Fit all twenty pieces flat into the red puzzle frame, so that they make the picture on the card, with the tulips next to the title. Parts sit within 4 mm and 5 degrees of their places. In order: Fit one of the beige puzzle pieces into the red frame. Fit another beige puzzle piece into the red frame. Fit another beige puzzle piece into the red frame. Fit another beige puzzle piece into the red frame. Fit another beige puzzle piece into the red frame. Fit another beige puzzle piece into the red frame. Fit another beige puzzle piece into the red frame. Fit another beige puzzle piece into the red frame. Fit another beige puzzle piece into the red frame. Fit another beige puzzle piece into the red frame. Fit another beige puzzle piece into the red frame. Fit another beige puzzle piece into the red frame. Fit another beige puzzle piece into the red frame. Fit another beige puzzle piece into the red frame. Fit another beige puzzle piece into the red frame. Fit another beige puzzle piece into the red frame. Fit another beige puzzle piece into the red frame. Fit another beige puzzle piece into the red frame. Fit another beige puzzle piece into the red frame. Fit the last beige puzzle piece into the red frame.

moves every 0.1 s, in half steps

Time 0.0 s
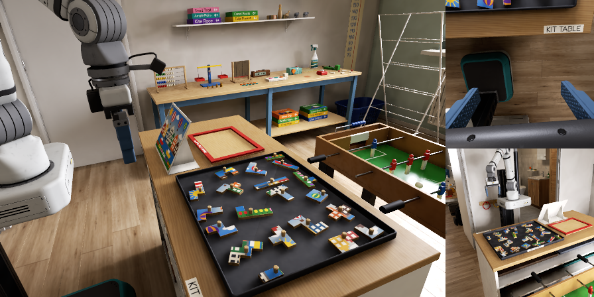C525 R447557382500600500540501409110e373455419

hold
B504500497
B514500491
B525500482
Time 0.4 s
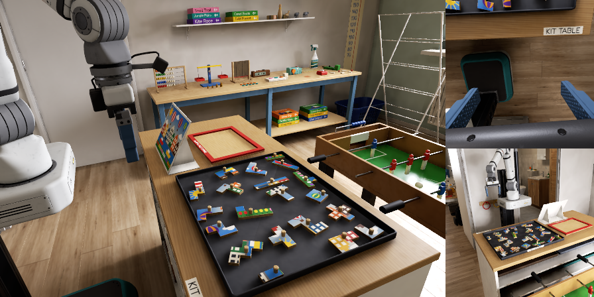C525 R450556383500600501540501408110e375455420

B533499474
R504502499 B534499470
B528499471
B515499480
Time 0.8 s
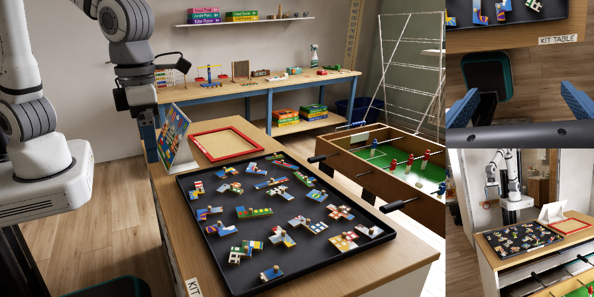C525 R459557382499600501535501406110e386455423

R496498501 B510498490
B517497497
B529497502
B536498509
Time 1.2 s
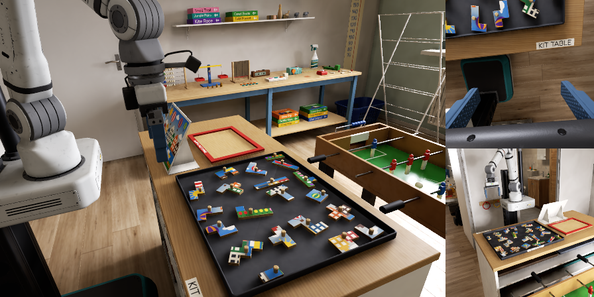C525 R466557383500600501533501406110e393455424

B536499513
R496498499 B529499515
B518499515
hold
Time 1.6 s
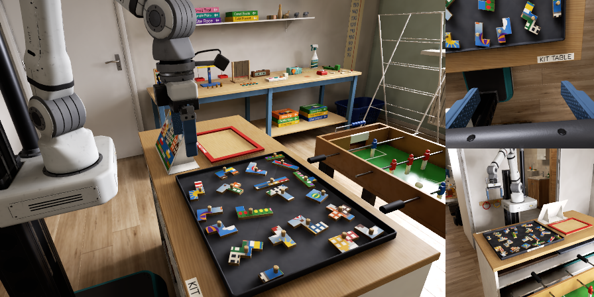C525 R476557387499600500534501406110e404455428

hold
hold
hold
hold
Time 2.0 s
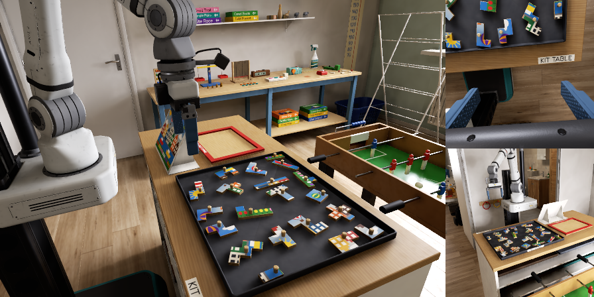C525 R477557388500600501535501406110e404455429

hold
hold
hold
hold
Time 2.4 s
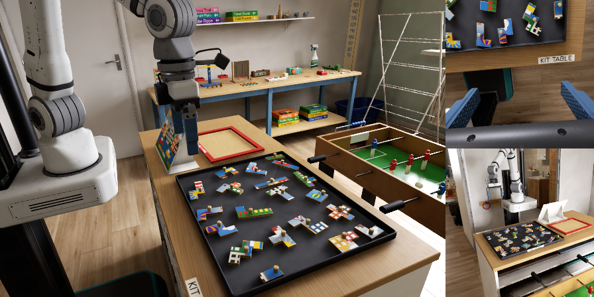C525 R476557388500600501535501406110e404455429

hold
R502502502500498500460 B500500500
R507510505500496502460
R516526512499490504460
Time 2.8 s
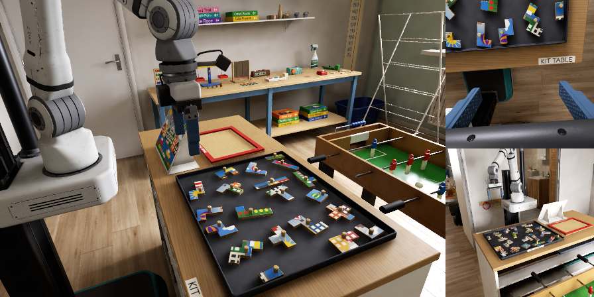C525 R477558389499600501537501407101e405455429

R525542521495484509460
R539562533493476511460
R552580543492468513460
R559594549490464515460
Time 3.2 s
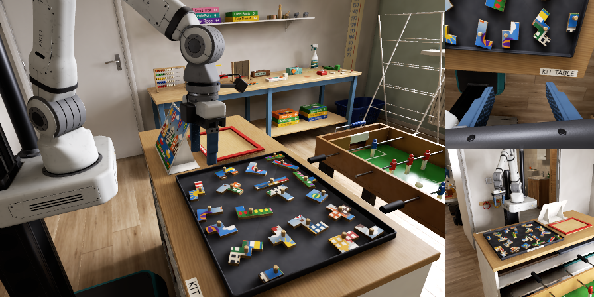C525 R485571396491599495554500416065e417459427

R561598550488462516460
R561596550488460514468
R561598550488460514500
R561600550485462512500
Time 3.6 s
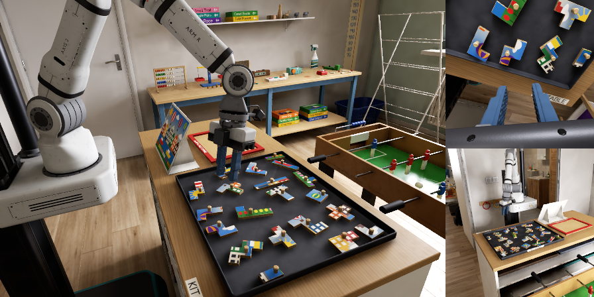C525 R496589405484597484572500431033e437470429

R561604552485462512500
R557604551485462510500
R555600547485464508500
R545586538487470506500
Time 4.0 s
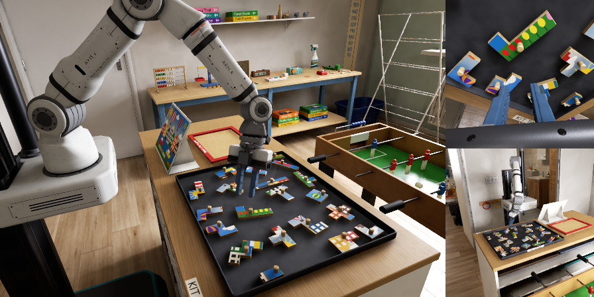C525 R509612416483593467589501455028e456485437

R534570530490478503500
R520544517494486501500
R511524509
R504508501
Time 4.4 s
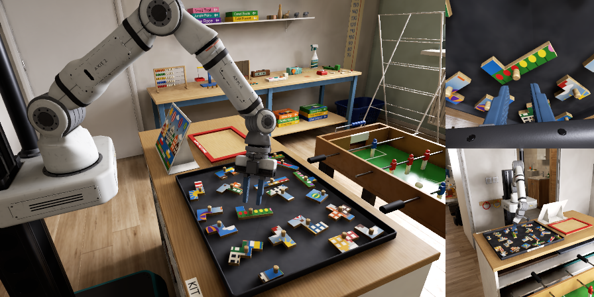C525 R513621419484591462593500462028e463494442

hold
hold
hold
R496508503500498500500
R494518503
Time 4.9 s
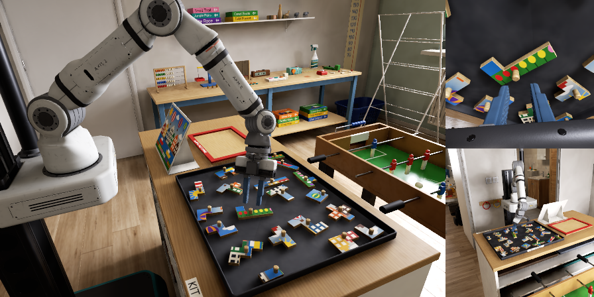C525 R513621419485591463593500462028e463494442

R494526503
R496528501500500502500
R498524500
R500516500
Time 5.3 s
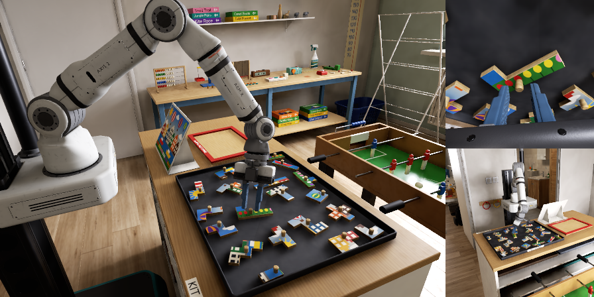C525 R512627420484591462593501463028e466498442

R500506500
hold
R500500500
R500500500500500500472
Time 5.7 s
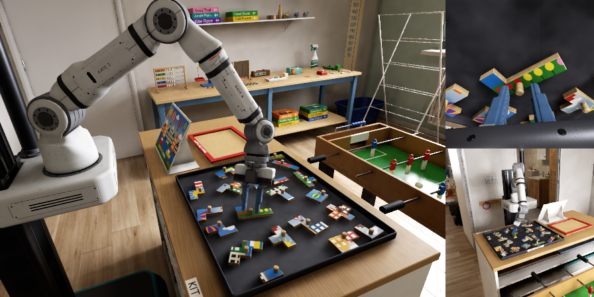C525 R512628420484591462593501463028e466498442

hold
hold
hold
hold
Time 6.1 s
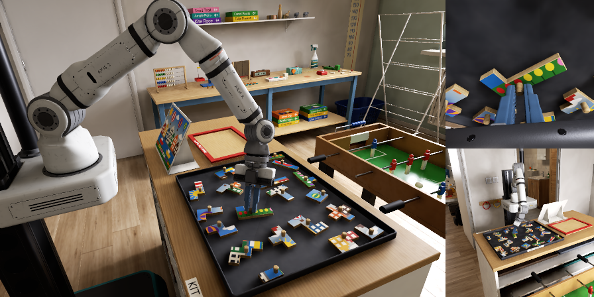C525 R512628420484591462593501463010e466499442

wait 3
R500492500
R500482500
R500468500
R499460504
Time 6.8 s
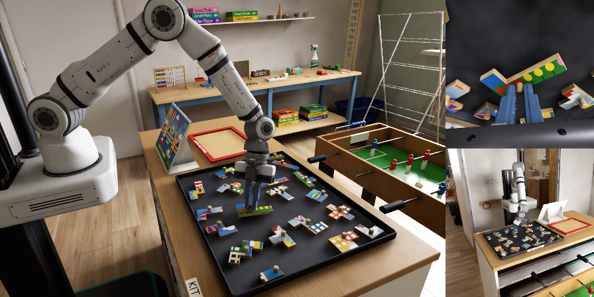C525 R512624420484591463593501463010e465496442

R496456515500504500500
R494456531500508500500
R492464560500514500500
R487474586500520500500
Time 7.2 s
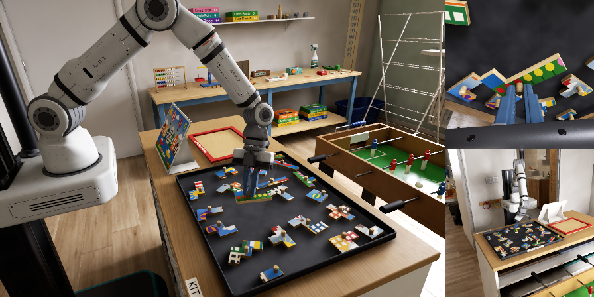C525 R511616426483591463591501458010e461491445

R481488612500526500500
R476496624500530500500
R473500631500532500500
R471500633502532502500
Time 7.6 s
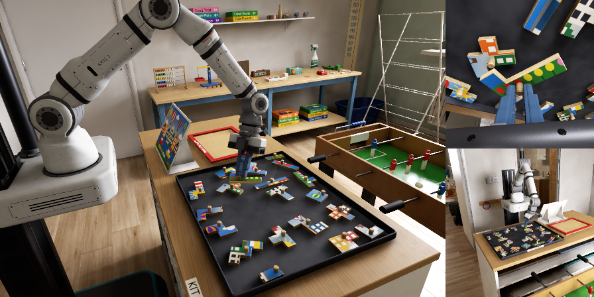C525 R506614450476591467581500441010e459491457

R469500633502532502500
R467500632502534500500
R465502630500534500500
R463500630502532500500
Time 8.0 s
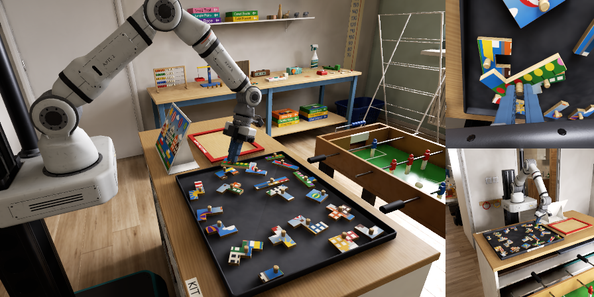C525 R500614476469591473566500425010e457493470

R461500630502532502500
R459500629502532500500
R456502627502534500500
R455502627502532500500
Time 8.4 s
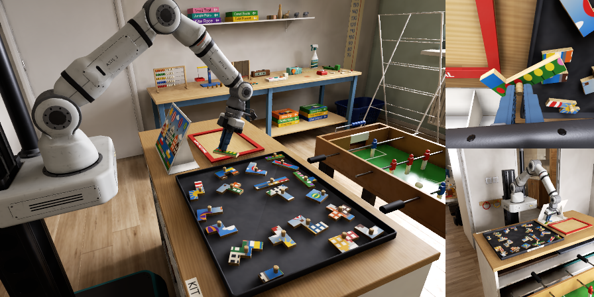C525 R491614502464591480547500412010e454495482

R452500625502532502500
R450500626502532500500
R448500626500534500500
R446500624500534500500
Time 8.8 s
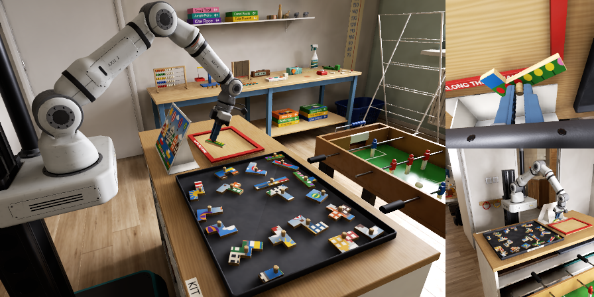C525 R481614527461591489527500404010e449498493

R444504625502532502500
R444506623502532500500
R443512619502532500500
R444514610502530500500
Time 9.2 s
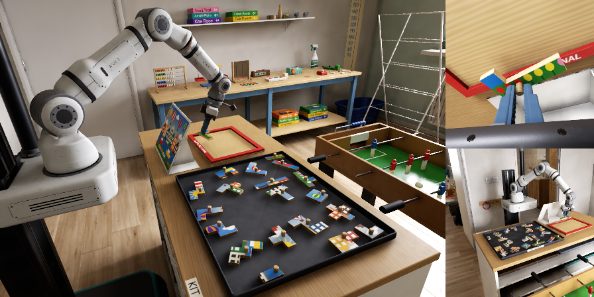C525 R469616552459591497505499400010e443501503

R452516591502524500500
R463516570502520500500
R477514541
R491508521502506500500
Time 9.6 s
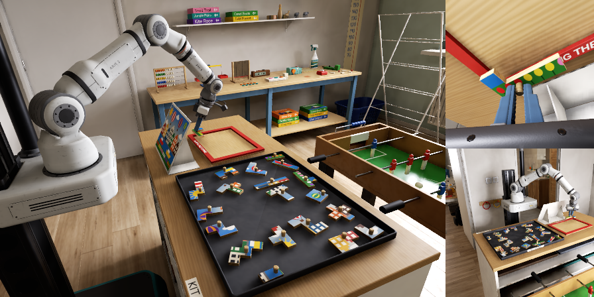C525 R461618566459591503491500400010e438505510

R497504506
hold
hold
hold
R502502500
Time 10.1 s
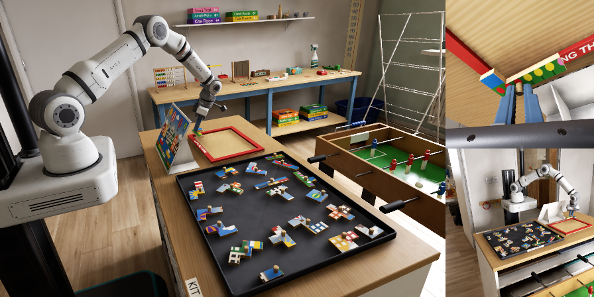C525 R460619567459591504490500400010e438505510

R504506499
R506508497498502502500
R506510497
R502510498500500500500
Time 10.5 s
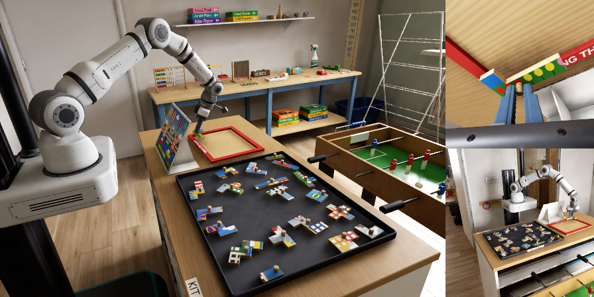C525 R462621567459591504489499401010e439507510

R500512500
R498512500
R500512500
R500512500
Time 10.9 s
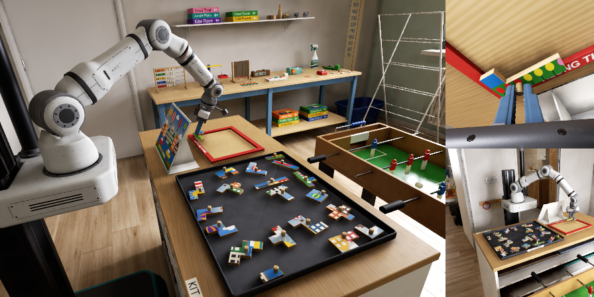C525 R461623567459591504490500401010e440508511

R500510500
R500506500
R500504500
R500506500
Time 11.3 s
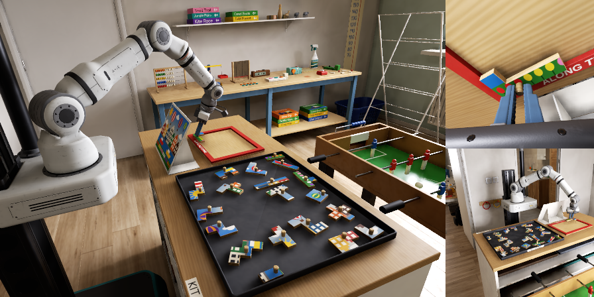C525 R462625567459591504490500401010e440510511

R498508500
R498506500
R496506501
R498506500
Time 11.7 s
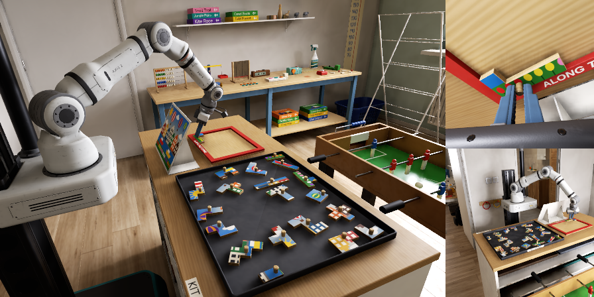C525 R461627567459591504490500401010e440510512

R498506500
R500502500
hold
hold
R500502500500500500510
R500502500500500500509
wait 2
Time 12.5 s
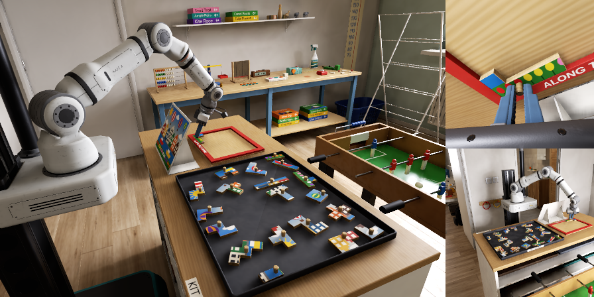C525 R461627567459591504490500401011e440511512

hold
hold
R500496500
R500490500
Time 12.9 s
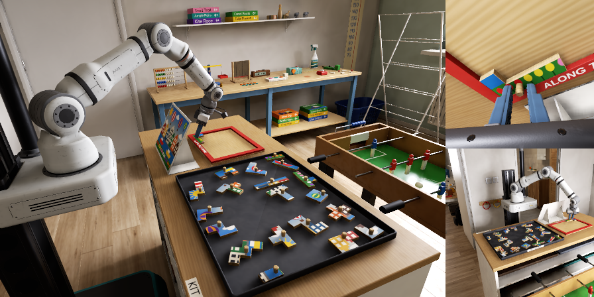C525 R461627567459591504490500401019e440511512

R500482500
R500474498
R505468493500502500500
R514466484
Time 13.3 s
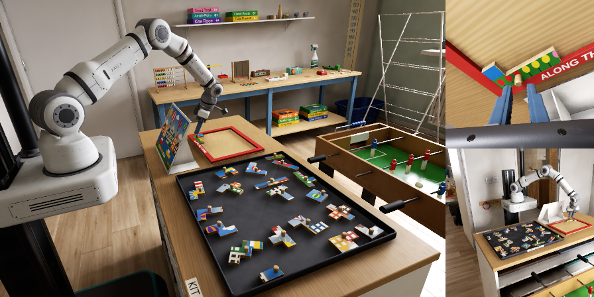C525 R461622567459591504489500401019e440508511

R530470468500506498509
R549476447499508496500
R569484426499512494500
R583492412497516492500
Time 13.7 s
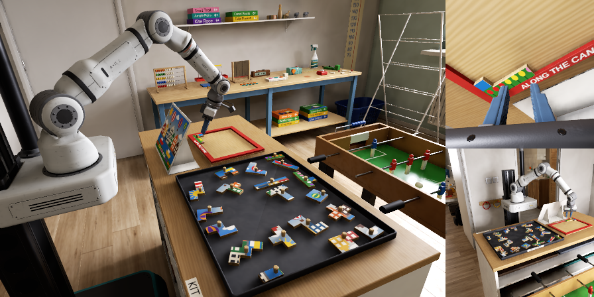C525 R473617555462592507482500402028e443502504

R592498403497518492500
R593500399497516490500
R595500398497516490500
R593498399497516490500
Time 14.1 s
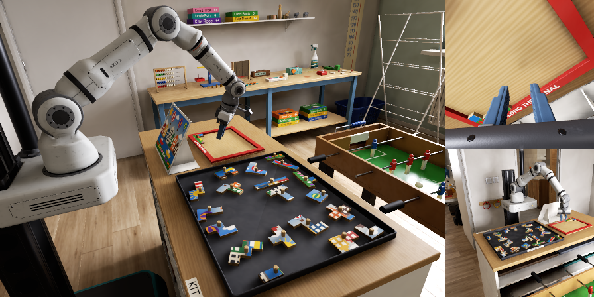C525 R492617535469595509471500404028e451500492

R596500400497518492500
R595500398497518492500
R595500398497518492500
R595498398495516491500
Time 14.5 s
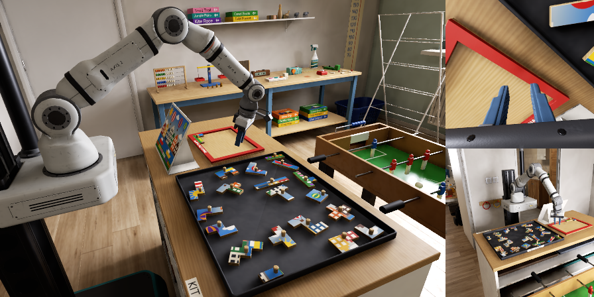C525 R509617517474596511460500408028e459502480

R594500401495516491500
R594500401495516491500
R593500399495518493500
R595498398495518493500
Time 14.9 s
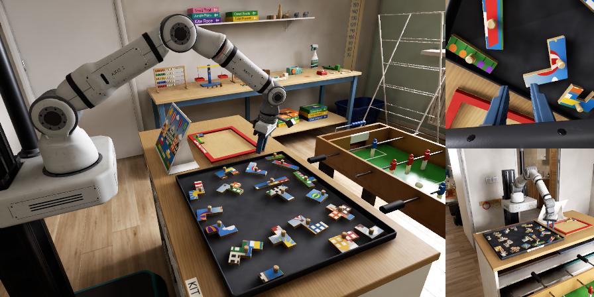C525 R531617495481598511448499414028e467507468

R595502398495518493500
R595504398495516493500
R592508401495516493500
R590512405493516493500
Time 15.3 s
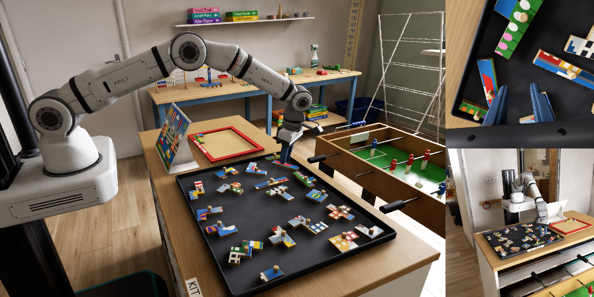C525 R551618475487599509439499421028e474518458

R579516415493516493500
R563518431495512495500
R544516452497508494500
R527512474497504496500
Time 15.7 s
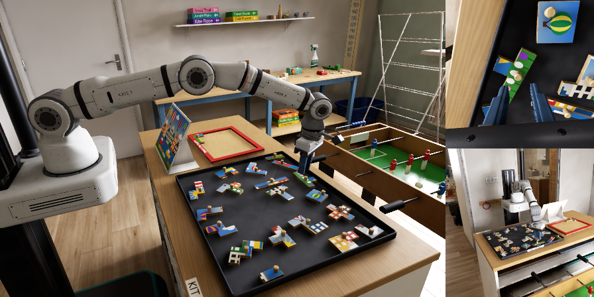C525 R562622462491599507433499426028e479533451

R513506488
hold
hold
hold
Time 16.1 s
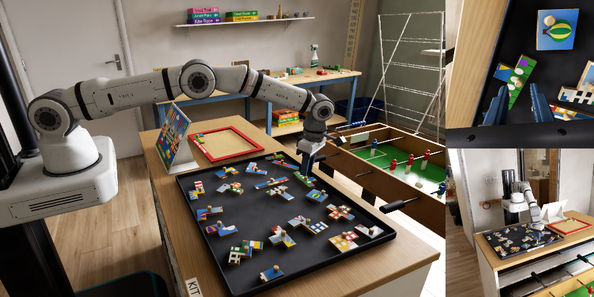C525 R563622461491599507432499426028e480536450

R500500500
R500502500
R500508500
R498516502
R498522502
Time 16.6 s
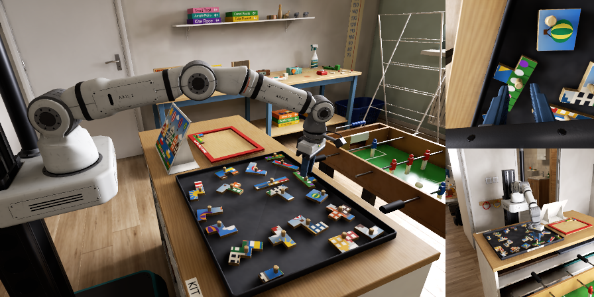C525 R563623461491599507432499426028e480537450

R500524502502500500500
R500522500
R500516498
R500508500
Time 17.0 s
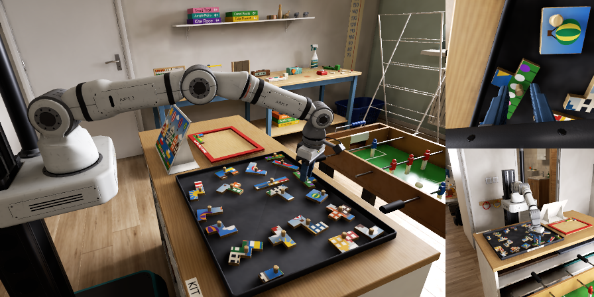C525 R563628461491599508432500426028e480540450

hold
hold
R498498500500500500472
hold
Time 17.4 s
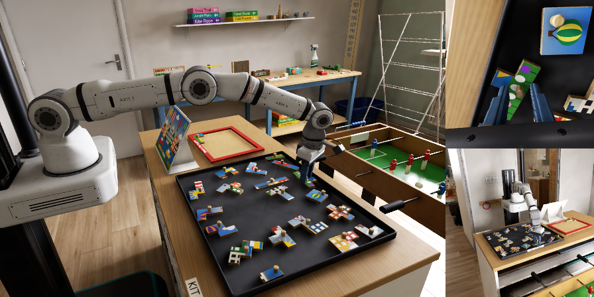C525 R563629462492599508432500426028e480540450

hold
R500500500
hold
hold
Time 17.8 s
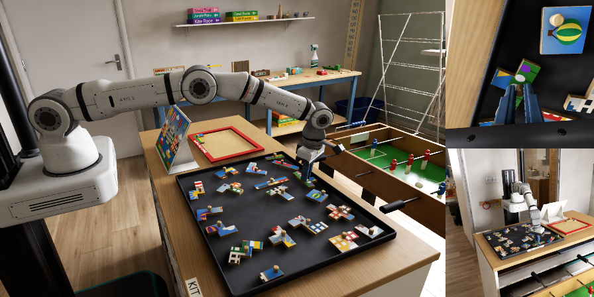C525 R563629462492599508432500426011e480540450

hold
hold
R500492500
R500482500
R500468500
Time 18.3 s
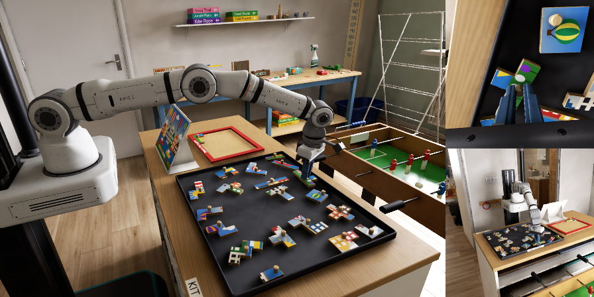C525 R563626462492599508432500426010e480539450

R496458501
R487454510
R477454521
R455464540
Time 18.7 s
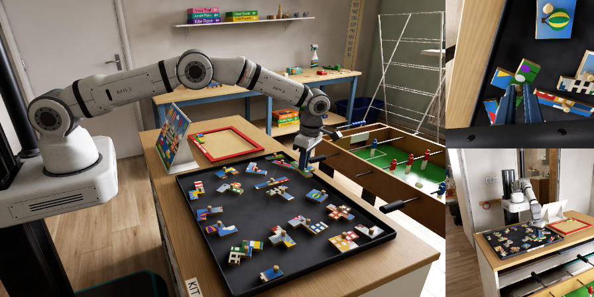C525 R560618464492599508432500426010e478529451

R435474557500498500500
R415486574500496502500
R404492583500496502500
R399498588500496502500
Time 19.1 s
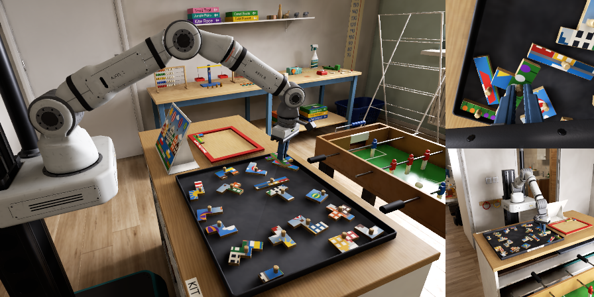C525 R543615479491599507434500425010e471510458

R397498590500496500500
R397500590500496500500
R399500590500496500500
R399500590500496502500
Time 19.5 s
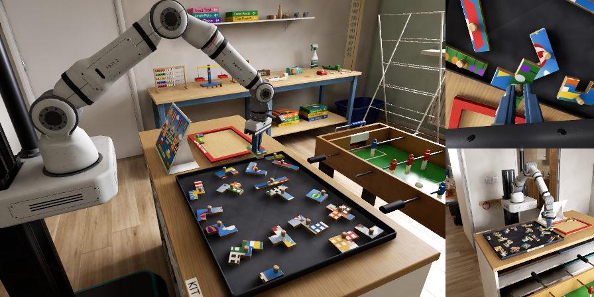C525 R522615497492599506436500423010e461497469

R399498588500496502500
R397498589500496502500
R397500589500496500500
R399502590502496500500
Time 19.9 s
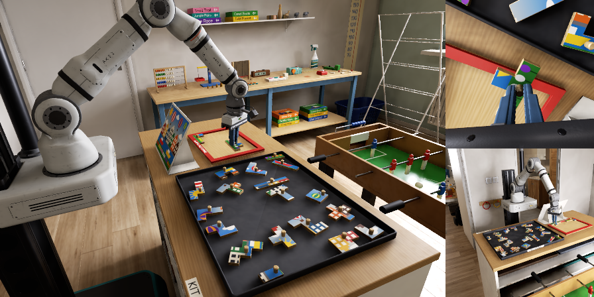C525 R501615515491599506438499421010e451490479

R399506590502496500500
R403510586500496502500
R408514581500496502500
R424514569
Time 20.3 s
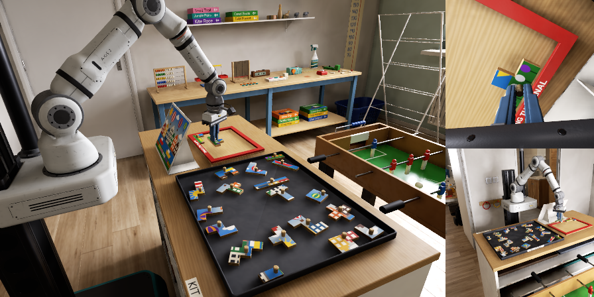C525 R484617530491599506440499420010e442487489

R442514552
R464512531
R482508515500498500500
R495504505
